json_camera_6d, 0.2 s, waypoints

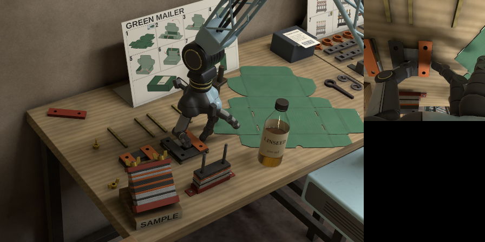R 38 48 1614, -5 79 61, 79 -34 51, 34, tips 0 -30 175, 30 124 158, 0 27 178, -30 124 157. Base. Camera 1030, 8 -80 -60
{"arm": {"position": [0.038, 0.048, 1.614], "rotation": [-0.608, -0.515, 0.604, 0.792, -0.341, 0.507], "gripper": 0.034, "thumb": [0.000, -0.030, 0.175], "index": [0.030, 0.124, 0.158], "middle": [0.000, 0.027, 0.178], "ring": [-0.030, 0.124, 0.157]}, "base": [0.000, 0.000, 0.000]}

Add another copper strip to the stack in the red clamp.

{"arm": {"position": [0.038, 0.049, 1.614], "rotation": [-0.609, -0.515, 0.604, 0.792, -0.341, 0.507], "gripper": 0.012, "thumb": [0.000, -0.023, 0.175], "index": [0.030, 0.125, 0.157], "middle": [0.000, 0.021, 0.178], "ring": [-0.030, 0.124, 0.157]}, "base": [0.000, 0.000, 0.000]}
